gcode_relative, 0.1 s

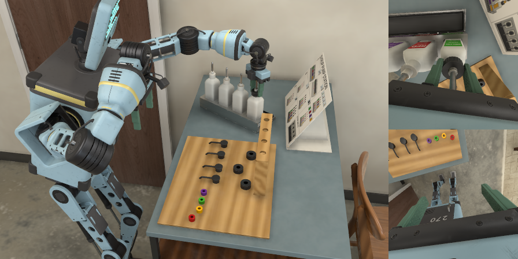R 317 -181 433, 0 0 -100, 0 -100 0, 110. L 617 408 189, -1 0 -100, 70 -71 0, 40. Base. Camera 741 -1183 1172, -20 77 -60, 97 23 -4

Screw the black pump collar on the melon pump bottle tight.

T2 G91 G1 X0.0 Y0.0 Z0.8 A0.0 B-0.2 C-10.3 S49.9
